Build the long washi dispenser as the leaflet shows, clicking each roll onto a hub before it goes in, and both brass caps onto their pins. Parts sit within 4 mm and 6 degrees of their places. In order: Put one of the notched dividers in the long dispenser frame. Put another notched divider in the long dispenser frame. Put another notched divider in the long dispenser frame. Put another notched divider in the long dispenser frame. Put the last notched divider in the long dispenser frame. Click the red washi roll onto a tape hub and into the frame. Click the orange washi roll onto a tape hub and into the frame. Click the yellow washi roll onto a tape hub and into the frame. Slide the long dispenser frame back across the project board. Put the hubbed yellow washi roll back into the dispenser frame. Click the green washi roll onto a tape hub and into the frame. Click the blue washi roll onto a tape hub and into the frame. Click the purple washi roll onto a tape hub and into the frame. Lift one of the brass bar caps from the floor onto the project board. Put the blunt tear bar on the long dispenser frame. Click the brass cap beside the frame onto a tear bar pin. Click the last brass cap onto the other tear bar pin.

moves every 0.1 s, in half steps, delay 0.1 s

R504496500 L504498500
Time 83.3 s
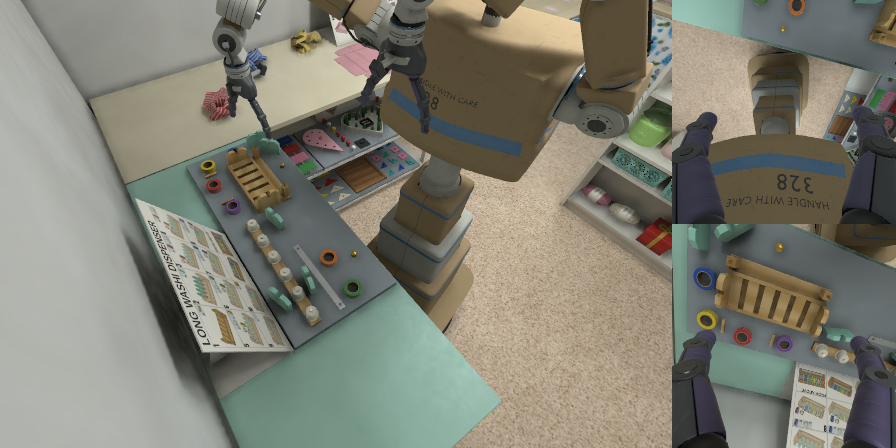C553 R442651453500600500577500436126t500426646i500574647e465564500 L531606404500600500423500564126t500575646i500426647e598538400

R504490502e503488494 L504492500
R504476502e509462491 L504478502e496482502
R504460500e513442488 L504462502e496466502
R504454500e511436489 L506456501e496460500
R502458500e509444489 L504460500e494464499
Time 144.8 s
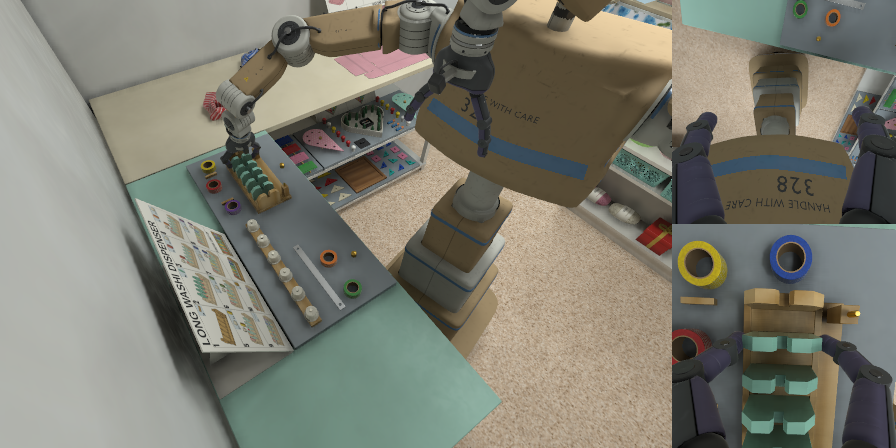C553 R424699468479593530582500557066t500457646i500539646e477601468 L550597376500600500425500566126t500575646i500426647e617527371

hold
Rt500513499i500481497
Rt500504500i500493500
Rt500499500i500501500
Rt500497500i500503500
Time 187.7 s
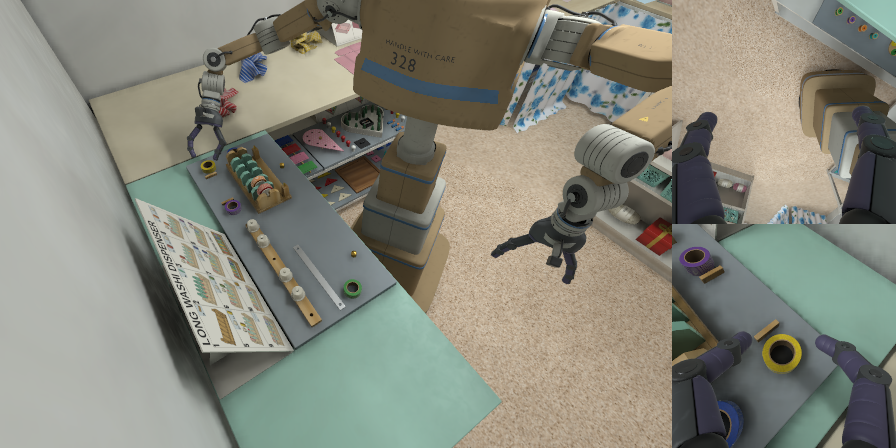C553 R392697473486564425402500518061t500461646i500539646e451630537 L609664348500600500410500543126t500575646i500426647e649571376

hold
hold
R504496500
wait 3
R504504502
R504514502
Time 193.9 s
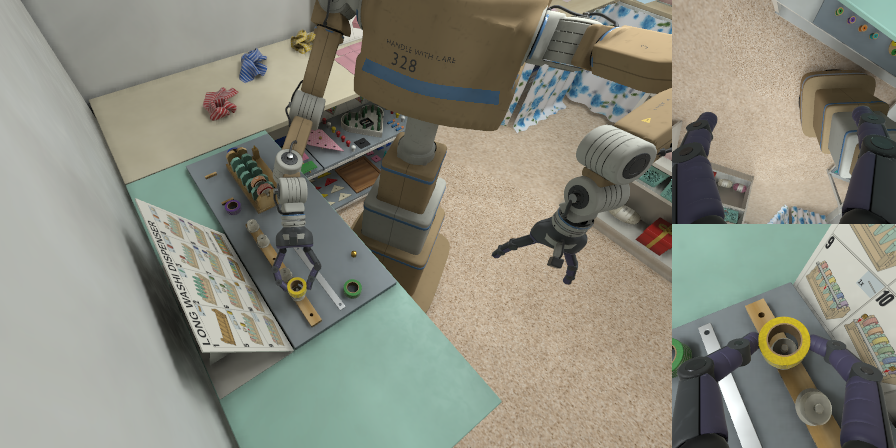C553 R478697352506564424400500492041t500471645i500529646e481646463 L609664348500600500410500543126t500575646i500426647e649571376

R498510504
R498512504
R500516504
R500520504
R498520504
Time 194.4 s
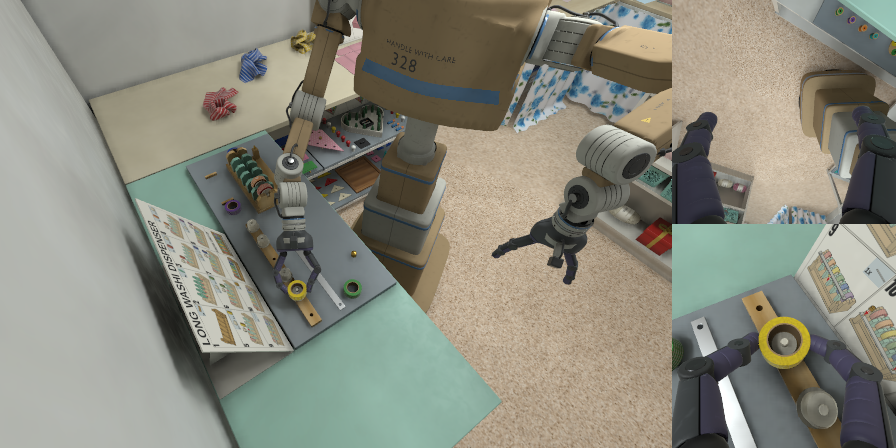C553 R478701353506564424400500492041t500472645i500529646e482646463 L609664348500600500410500543126t500575646i500426647e649571376

R498520504
R500518504
R500516504
R501516506
R499518506
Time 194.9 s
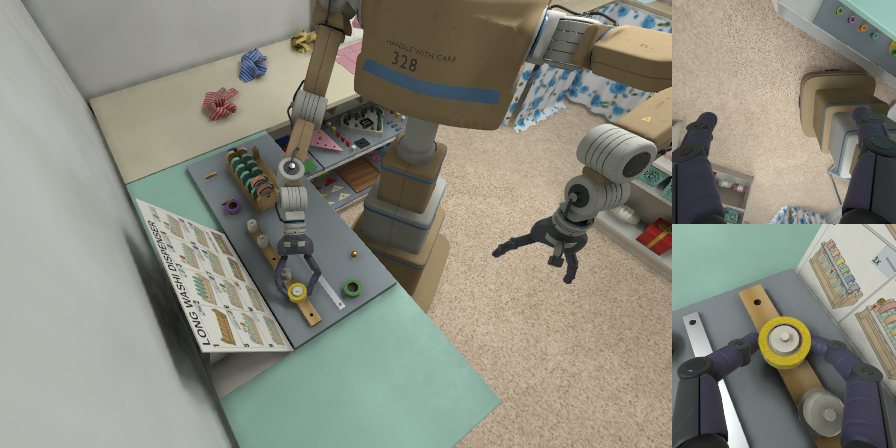C553 R478705352506563423400499492041t500472645i500529646e483644460 L609664348500600500410500543126t500575646i500426647e649571376

hold
R499514506
R499508506
R499500506
R499490506
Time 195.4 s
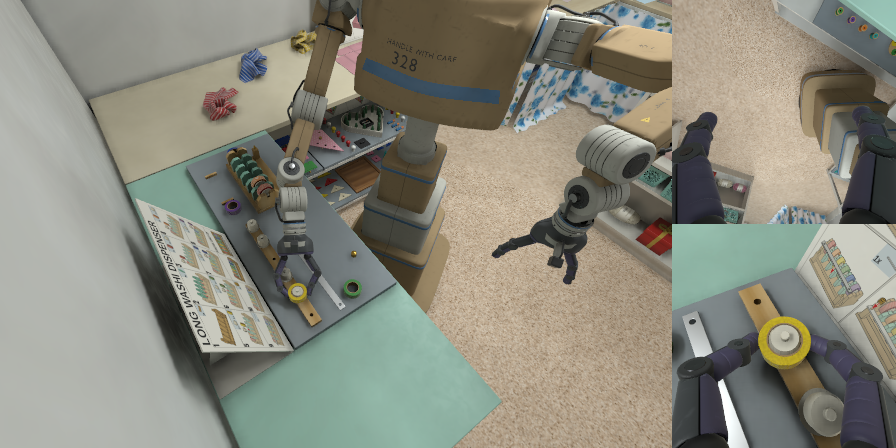C553 R478705352506564423400499492041t500472645i500529646e483644460 L609664348500600500410500543126t500575646i500426647e649571376

R501480506e489500505
R500468504e487498506
R499464506e491500505
R501468506
R500472504
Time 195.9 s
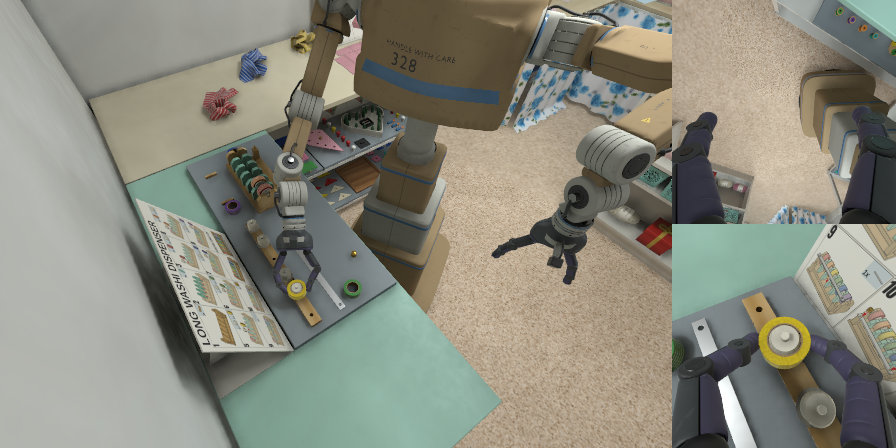C553 R478699353505564424400499492041t500472645i500529646e481646463 L609664348500600500410500544126t500575646i500426647e649571376

R498482502
hold
hold
R500496504
R500492504t500525491i500462484
R499478506500496502500t500523493i500465487
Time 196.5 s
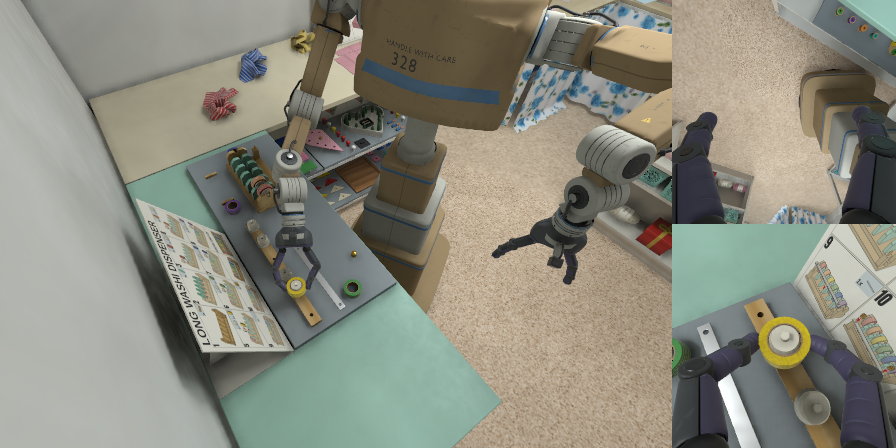C553 R478697353506564424400500492041t500472645i500529646e480646463 L609664348500600500410500543126t500575646i500426647e649571376

R495462511499490508500t500521494i500468489
R491452523499478522500t500520494i500470489
R486454536498466534500t500519494i500471490
R478458547497456545500t500518495i500472491
R475468555498452549500i500473491
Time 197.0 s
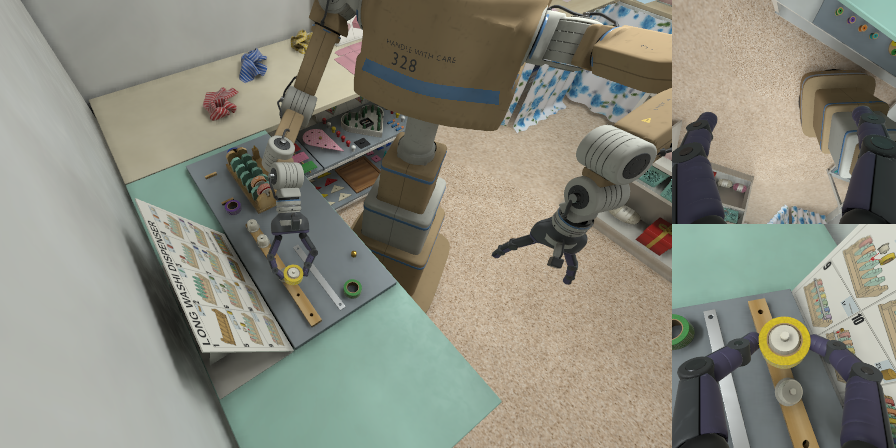C553 R475686359507565425408476470041t500471645i500529646e472646470 L609664348500600500410500543126t500575646i500426647e649571376

R471476562498450549500t500517495
R470480566496448549500i500474492
R470484568496448549500
R469486572496448549500i500475492
R469488572496448547500
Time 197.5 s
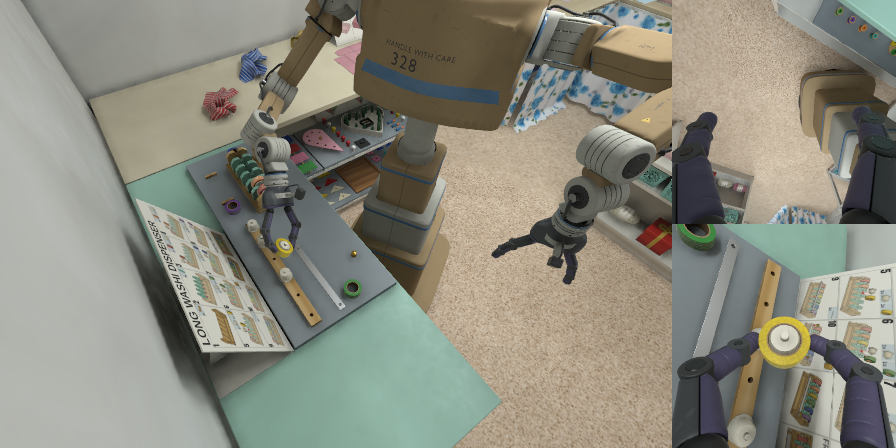C553 R467682376511567427448441438042t500471645i500529646e457642483 L609664348500600500410500543126t500575646i500426647e649571376

R469490574496446549500
R469490572494448547500
R467490573493448545500
R467492577494448547500
R467494577494448547500
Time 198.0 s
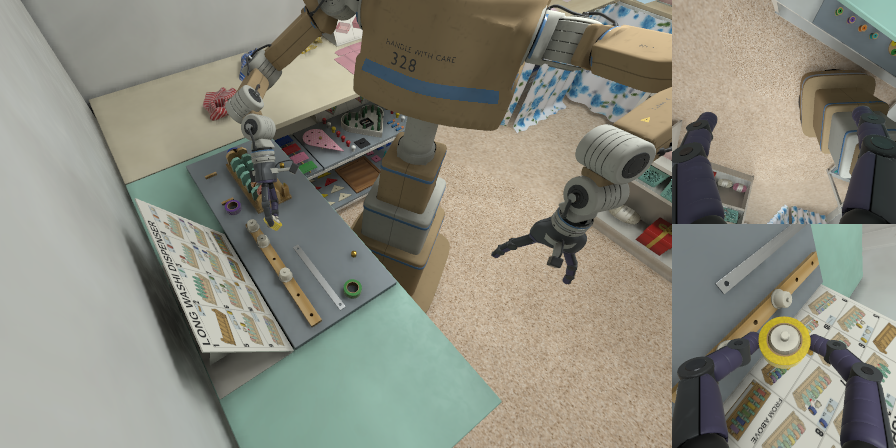C553 R459680395515569429510428431042t500471645i500529646e445634500 L609664348500600500410500543126t500575646i500426647e649571376

R467494577491446545500
R467494573491448543500
R467494575491448543500
R469496572491448543500
R469496572489446546500
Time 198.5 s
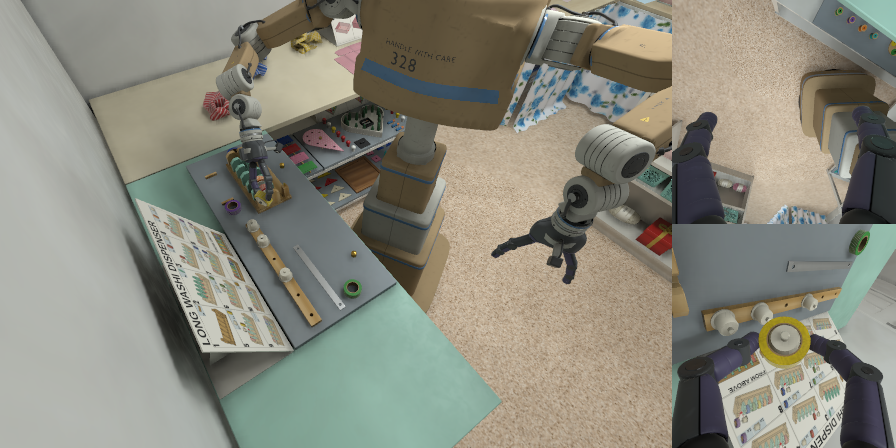C553 R451679413518571432562438452042t500471645i500529646e439624514 L609664348500600500410500543126t500575646i500426647e649571376

R469496572489446544500
R470498570489448542500
R470500570487446544500
R472500568487444544500
R472502568487444544500
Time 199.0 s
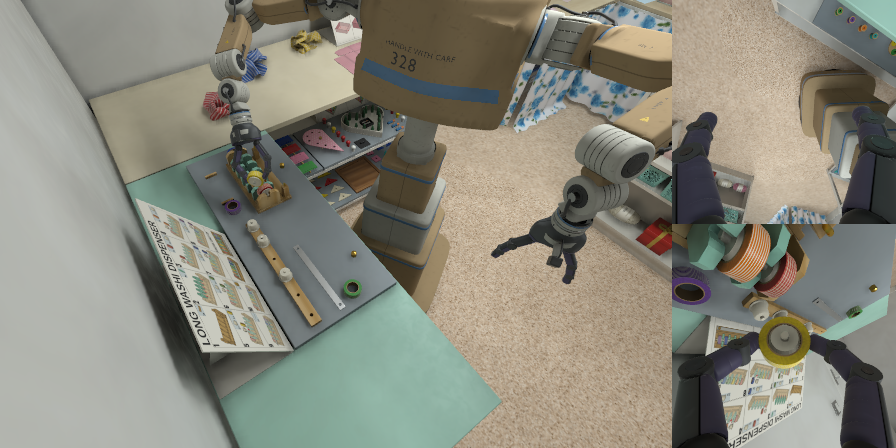C553 R442679433523573435596472502042t500471645i500529646e436604529 L609664348500600500410500543126t500575646i500426647e649571376

R473506564487446542500
R475510559487446542500
R478516553487448540500
R483520544488454534500
R491526529491466525500
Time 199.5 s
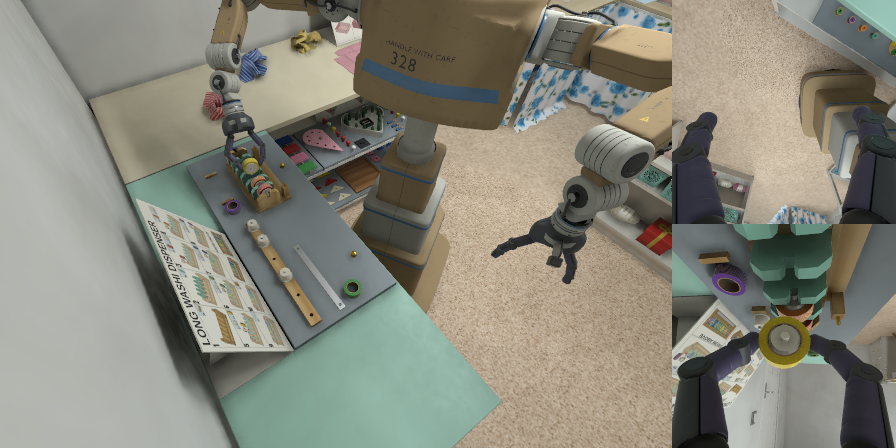C553 R436683447526574438589507545042t500471645i500529646e436594532 L609664348500600500410500543126t500575646i500426647e649571376

R496528517494480517500
R501520508497490508500
hold
hold
hold
R504496503
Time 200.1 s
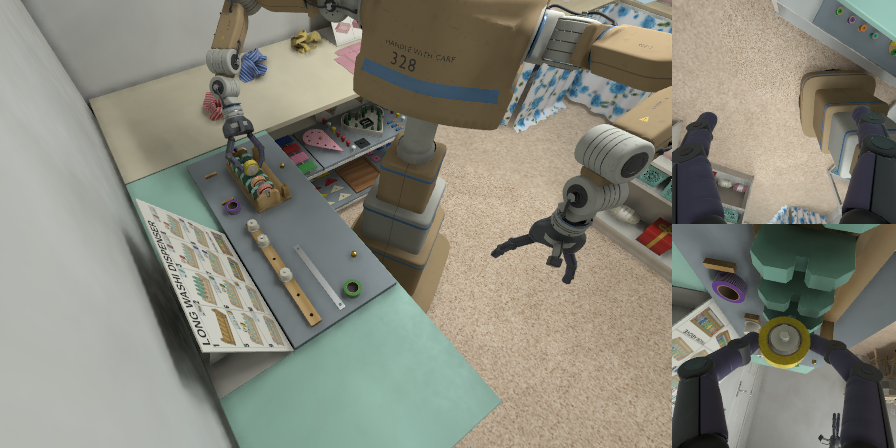C553 R435688450526575439581517556042t500471645i500529646e436597532 L608664348500600500410500543126t500575646i500426647e649571376

R506496503500502502500
R506500503
R504502503
R502506502
R502510502
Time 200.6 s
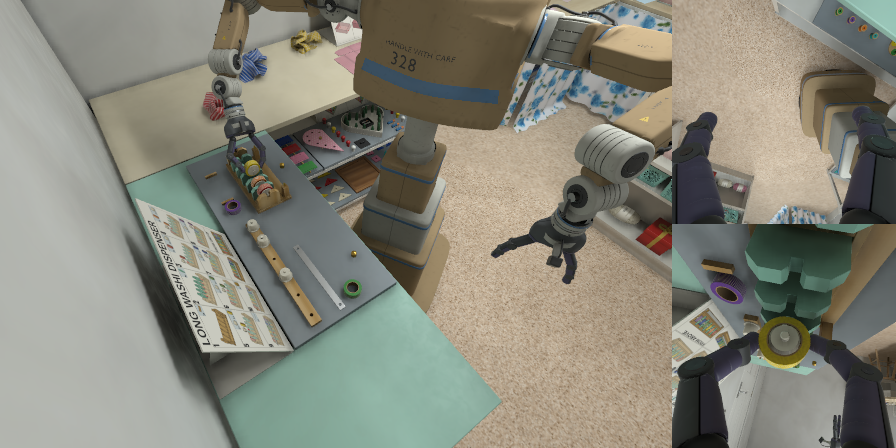C553 R436689450525575439581518556042t500471645i500529646e436597532 L609664348500600500410500543126t500575646i500426647e649571376

R502512502
R502512502
R502512502
R504514502
R504516500
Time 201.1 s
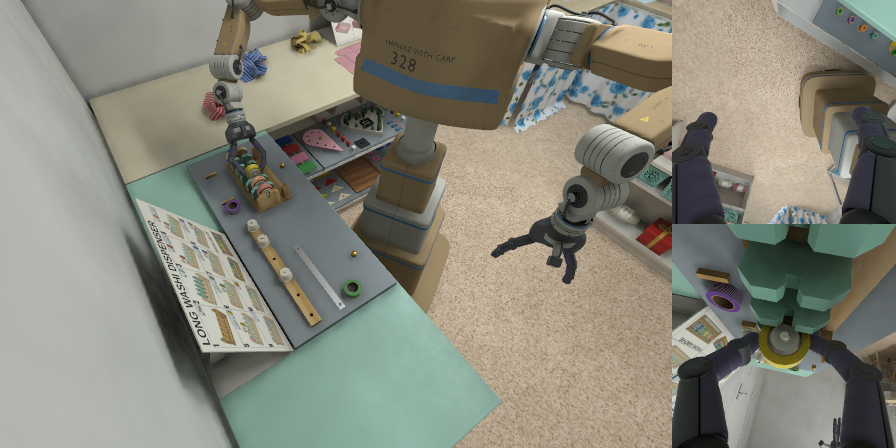C553 R436693450525575439581518556042t500471645i500529646e436601532 L609664348500600500410500543126t500575646i500426647e649571376

R504518500
R502516502
R502510502
R502504502
hold
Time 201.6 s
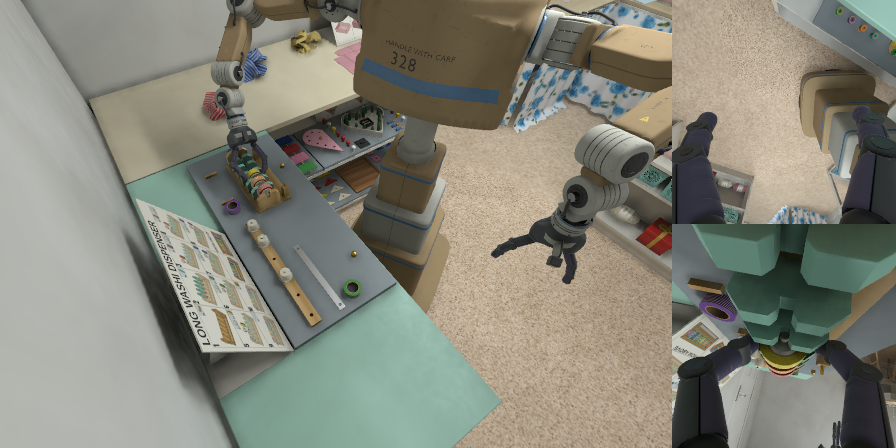C553 R436697450526575439581518556042t500471645i500529646e437606531 L609664348500600500410500543126t500575646i500426647e649571376

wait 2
Rt500508498i500487497
Rt500499500i500499500
Rt500498500i500502500
Rt500496500i500504500
Rt500495500i500506500
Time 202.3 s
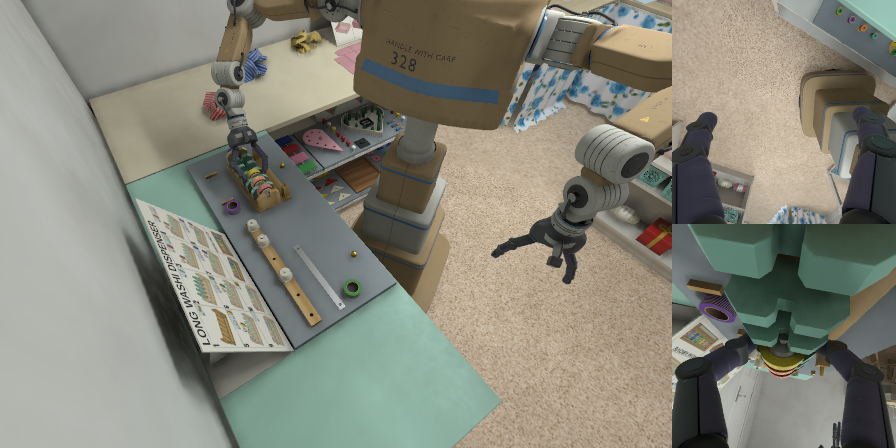C553 R436698450525575439581518555047t500468646i500531646e437606531 L609664348500600500410500543126t500575646i500426647e649571376

Rt500495500i500506500
Ri500504500
hold
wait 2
R502496500
R503498496502504498500
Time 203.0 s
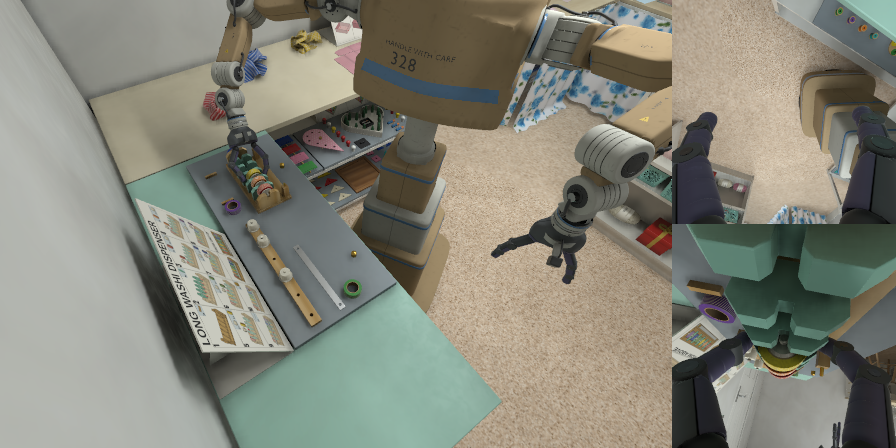C553 R436698450525575439581518556057t500463646i500537646e437606531 L609664348500600500410500543126t500575646i500426647e649571376

R506502487501512492500
R511506478502522486500
R514510468504530481500e502528486
R522512453503538475500i500500501
R529514438502546469500i500500502
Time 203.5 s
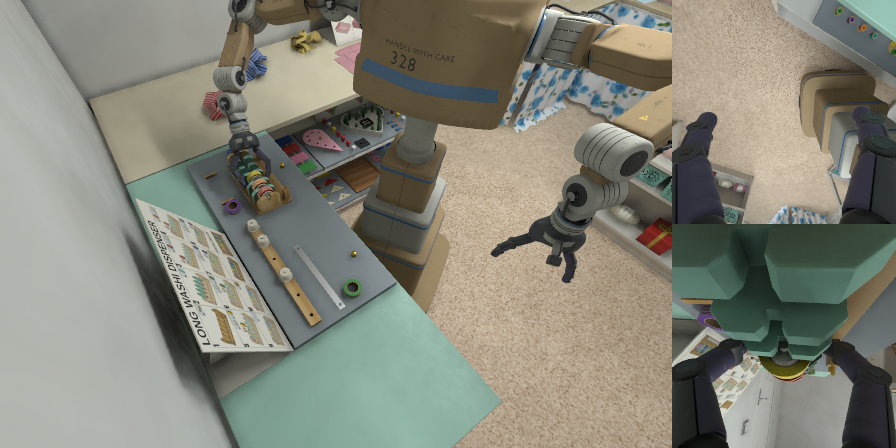C553 R437700445523574437591506541058t500463646i500537645e438610530 L608664348500600500410500544126t500575646i500426647e649571376

R533516427504554463500
R538514419503560457500e516562470
R546510412504566451500t500502501e520562463
R552510401501572443500i500501502e527572456
R561512390502574435500t500496502i500506504e536582445
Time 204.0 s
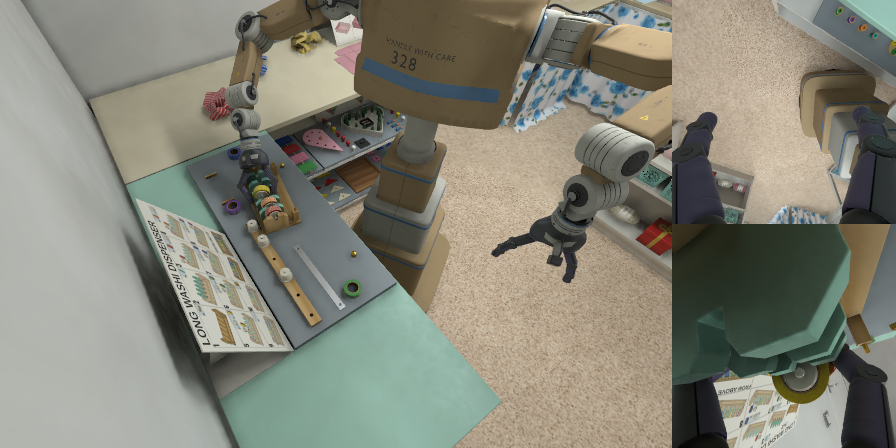C553 R445702427516569429595470492043t500468645i500528644e441622524 L609664349500600500410500544126t500575646i500426647e649571376

R572510382503576427500t500491502i500513504e540582435
R580506379503576423500t500487503i500519505e545578426
R588496378502574419500t500482504i500524504e553572419
R592484382502574415500t500479505i500529505e556564417
R500500500500498504500t500491505i500531508e498498502
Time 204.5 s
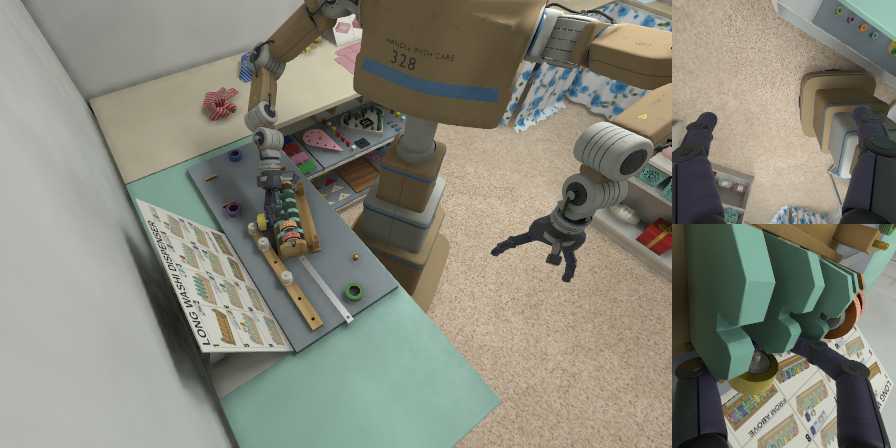C553 R460699402508563423537426443022t500471644i500510641e448638511 L608664349500600500410500544126t500575646i500426647e648571376

Rt500500503i500523505
Rt500507500i500493499
Rt500499500i500487498
Rt500498500i500487498
hold
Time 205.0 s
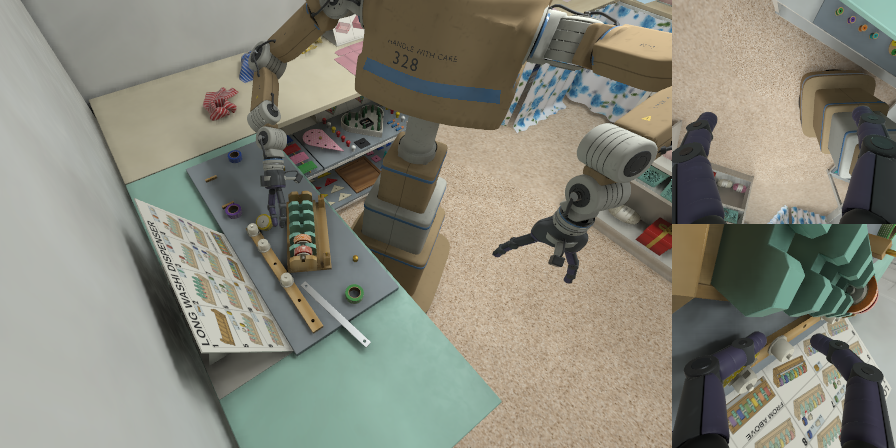C553 R460700404507565424546430445039t500476646i500531648e448638511 L609664348500600500410500543126t500575646i500426647e649571376

Ri500497499
R481498494t500492501
hold
Rt500489501i500502500
R484484498t500479501i500510500
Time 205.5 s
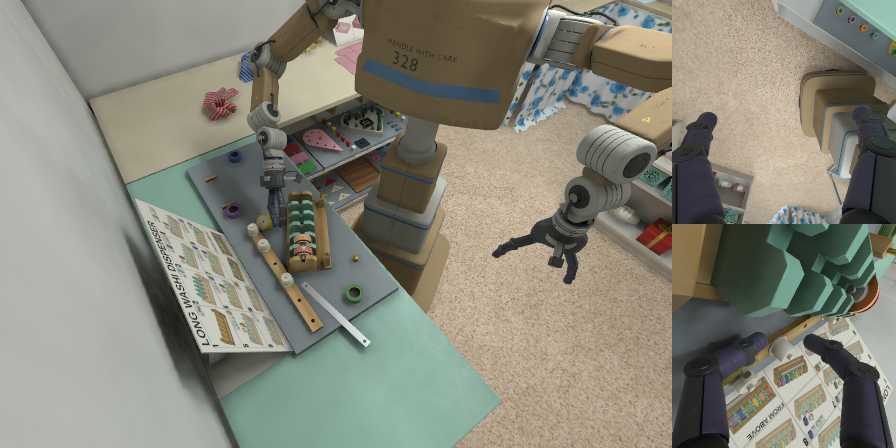C553 R460700404507565424546430445034t500476645i500527647e448638511 L609664348500600500410500543126t500575646i500426647e648571376

R486468498t500485501i500503500
R493458495497502494500t500480500i500508500
R513458492498510484500t500490499
R534466482500524470500t500499500
R552476465501536456500t500507500i500502500
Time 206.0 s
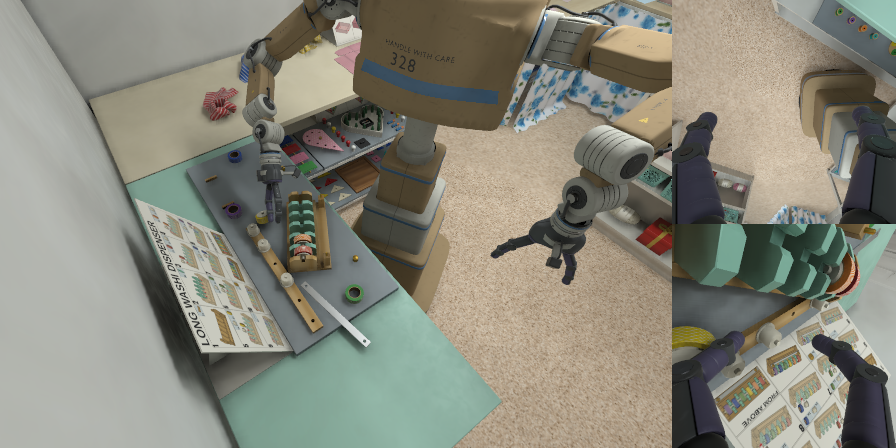C553 R459692402507564423537427443066t500453646i500536647e446636512 L608664348500600500410500544126t500575646i500426647e649571376

R564486450502542447500t500509500
R569492441501544445500
R571496439503546443500
R584502441503542443500
R585504439501544443500
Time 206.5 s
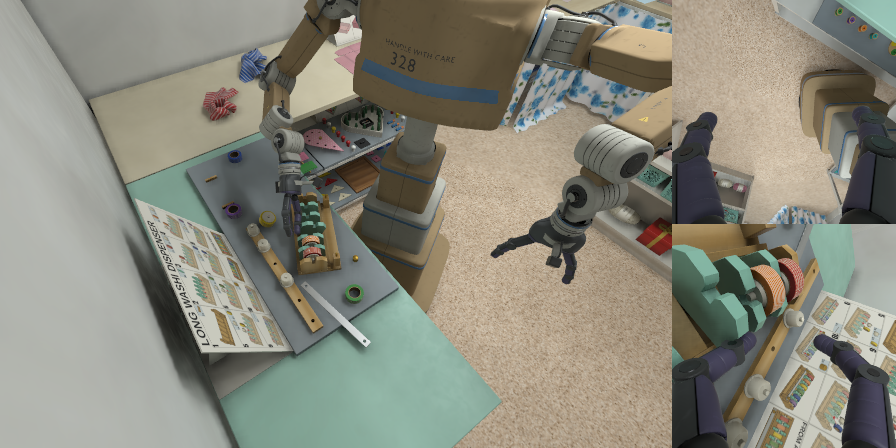C553 R475689388507562422476425439055t500465645i500537647e457647501 L608664348500600500410500544126t500575646i500426647e649571376

R587502435499544444500t500497501
R585504435501544443500t500496501
R585506435501544441500
R581510438501546441500t500496501
R579512440501546441500t500496500e594510446
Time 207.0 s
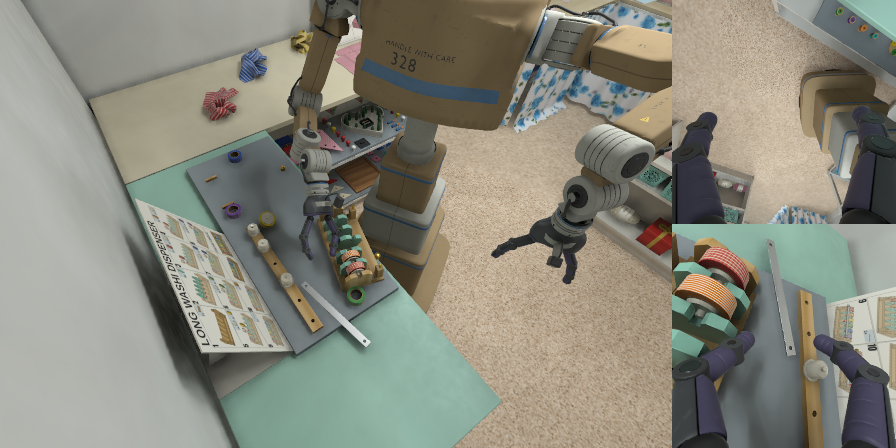C553 R495691371508559420422454458057t500463646i500537647e478656486 L609664348500600500410500543126t500575646i500426647e649571376

R570516447501544445500e585500451
R557518453500542450500
R543522469499534460500t500499500
R530530484501522474500t500497500
R520528496500512486500t500494500
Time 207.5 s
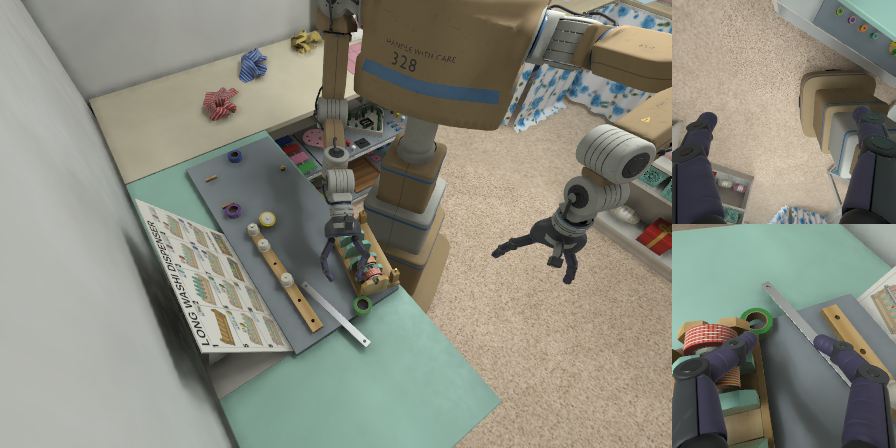C553 R509694358507556418401496488053t500467646i500537647e499657475 L609664348500600500410500544126t500575646i500426647e649571376

Rt500493500
Rt500491501
Rt500490501
Rt500489501
Rt500488501
